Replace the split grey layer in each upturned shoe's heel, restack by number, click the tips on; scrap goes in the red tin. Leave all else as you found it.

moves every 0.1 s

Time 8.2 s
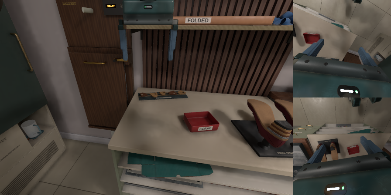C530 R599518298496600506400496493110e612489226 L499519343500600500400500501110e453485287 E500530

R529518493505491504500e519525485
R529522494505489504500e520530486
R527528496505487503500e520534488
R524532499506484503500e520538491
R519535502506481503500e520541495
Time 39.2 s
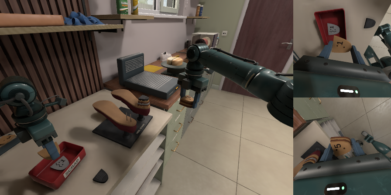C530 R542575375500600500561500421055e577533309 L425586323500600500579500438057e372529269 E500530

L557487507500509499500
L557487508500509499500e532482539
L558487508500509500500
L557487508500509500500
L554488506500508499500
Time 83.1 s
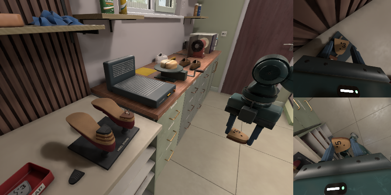C530 R569575327500600500567500426050e621539275 L316611338492591542598500519056e366545258 E500530

L498512502
L499509503
hold
L500501501
hold
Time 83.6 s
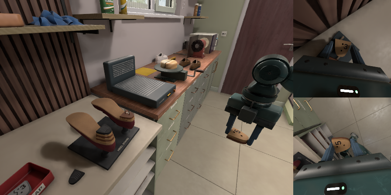C530 R569575327500600500567500426050e621539275 L315614339492591542598500519056e367547261 E500530

L500500500500500500485
hold
hold
hold
hold
hold
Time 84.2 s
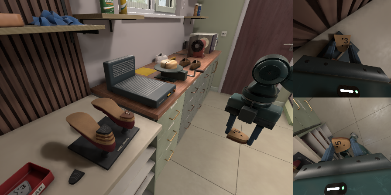C530 R569575327500600500567500426050e621539275 L315614339492591542598500519041e367547261 E500530

L500497500
L500491500
L503484500
L507480500500499500500
L518479500500498500500
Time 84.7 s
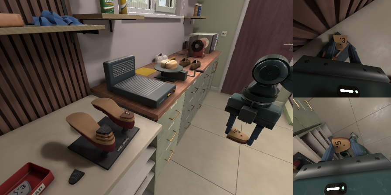C530 R569575327500600500567500426050e621539275 L317608339491591542598500520041e366544258 E500530

L533480499500497500500
L546481499500496500500
L553482498500496499500
L556483499500496499500
L556484499500495499500
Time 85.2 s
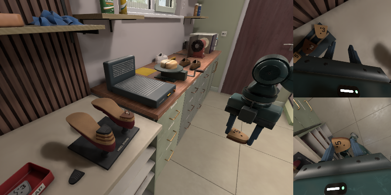C530 R569575327500600500567499426050e621539275 L341598338488590541596501527041e363541243 E500530

L556483499500495499500
L556483499500496499500
L556483499500496499500
L556484499499495500500
L556484499499495500500
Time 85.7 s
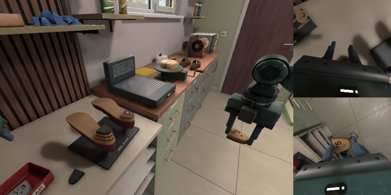C530 R569575327500600500567500426050e621539276 L370589337484590540594501535041e363541241 E500530

L555483499500496499500
L555483498500496499500
L554483498500495499500
L556484499499495500500
L556485500499495500500e510484535
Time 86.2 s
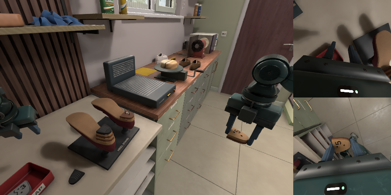C530 R569575327500600500567500426050e621539276 L399580336482591538591501543041e365540253 E500530

L556486500500495500500e513480539
L556487500500495499500e516481540
L557492500499496499500
L557494501500496500500
L557496501500495500500
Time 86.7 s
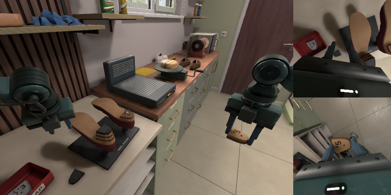C530 R569575327501600500567499426050e621539275 L426575336479590537587500549041e375531275 E500530

L557498502500495499500
L557499503500495499500
L557500503500495500500e545489541
L557500502500495500500e548489537
L557500502500496500500e551492533
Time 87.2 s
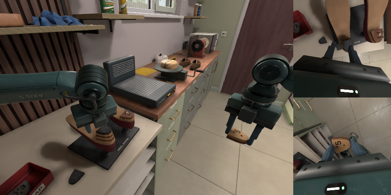C530 R569575327501600500567500426050e621539275 L458575337475591535582500558041e396526297 E500530

L558500502500496500500e553495529
L558500503500496500500e556494524
L557500503500496499500e557487517
L557500502500495499500e558487512
L555499502501495500500
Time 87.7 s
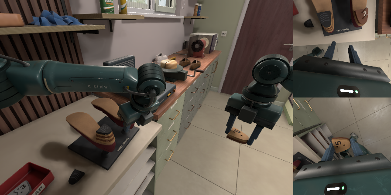C530 R569575327501600500567500426050e621539276 L488575339473591532576500564041e426521309 E500530

L552500503501496500500
L542500502
L527500501500499499500
L514500501500499499500
L505500501
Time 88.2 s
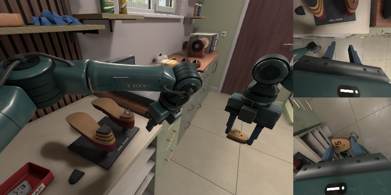C530 R569575327500600500567500426050e621539276 L504575339472591531574500567041e445521310 E500530

hold
L500500500
hold
B502498504
B508493514
B516485529
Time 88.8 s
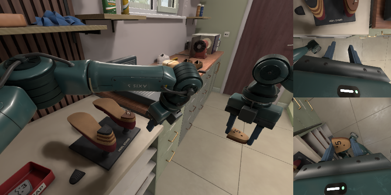C530 R569575327500600500567500426050e621539276 L504574339472591531574500567041e446521310 E500530

B525478543
B531473555
B535470561
B536468564
B535469562
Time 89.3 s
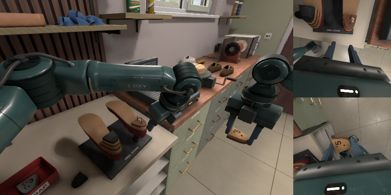C530 R569575327500600500567499426050e620539271 L504575339472591531574500567041e446521309 E500530

B532473556
B526478546
B518484533
B509492517
hold
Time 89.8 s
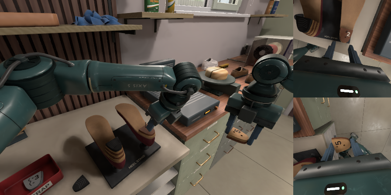C530 R569575327500600499567499426050e621539275 L504575339472591531574500567041e445521310 E500530

hold
hold
hold
hold
hold
B500500498
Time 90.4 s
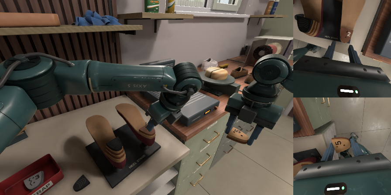C530 R569575327500600500567500426050e621539276 L504575339472591531574500567041e446521310 E500530

B501499488
B504498474
B505498465
B504498470
B502499483
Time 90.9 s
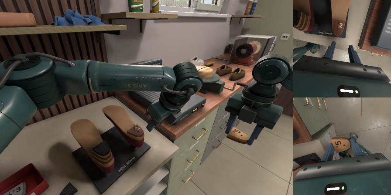C530 R569575327500600500567500426050e620539276 L504575339472591531574500567041e445521309 E500530

B502499485
B504499475
B505499466
B504499471
B502499483
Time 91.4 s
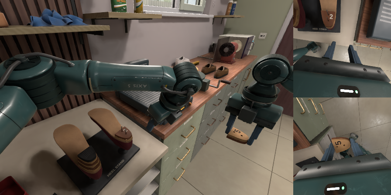C530 R569575327500600500567500426050e620539276 L504575339472591531574500567041e445521309 E500530

B502499484
B504499474
B505499466
B504499472
B502500485
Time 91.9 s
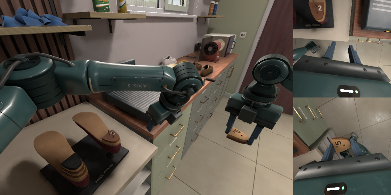C530 R569575327500600500567500426050e621539275 L504575339472591531574500567041e445521310 E500530

B502500484
B504499473
B505499465
B504499473
hold
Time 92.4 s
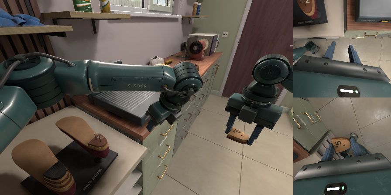C530 R569575327500600500567500426050e621539275 L504575339472591531574500567041e445521310 E500530

hold
hold
hold
hold
L494500499499502499500
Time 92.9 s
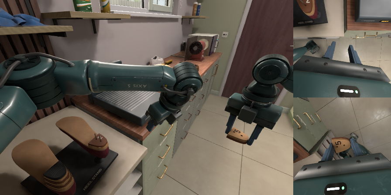C530 R569575327500600500567500426050e621539275 L504575339472591531574500567041e446521310 E500530

L486500497498504499524
L473501494497507498500
L463501491496510496500
L453501489494512495500
L447500487493514496500
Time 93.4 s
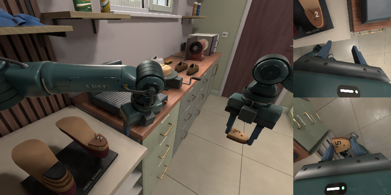C530 R569575327500600500567500426050e621539275 L486575335483594528584499554065e425522309 E500530

L446501487493515497500
L446500486493515497500
L445500486492514497500
L444500487492514497500
L445501487492514497500
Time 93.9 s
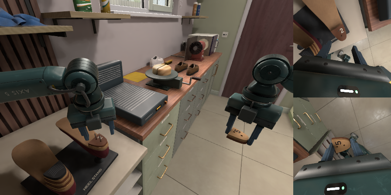C530 R569575327500600500567500426050e621539275 L458575328495598519596499530065e393527295 E500530

L444501486492515498500
L444500486492515499500
L444500486492515499500e468506457
L444501486492515500500
L443500486492515500500
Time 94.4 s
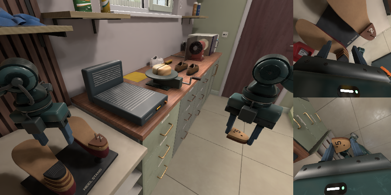C530 R569575327500600500567500426050e621539275 L431575322500600507600499506065e373532272 E500530

L444500486492515500500
L443500486492515501500
L443500486492515502500
L442500486492515502500
L442500486492515502500
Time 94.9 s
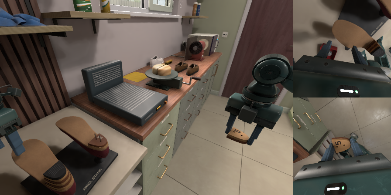C530 R569575327500600500567500426050e621539275 L399575314499600492597499477065e365537255 E500530

L443500487492515503500
L443501487493515503500
L442502488493515503500
L441505489493516504500
L441509490493516505500
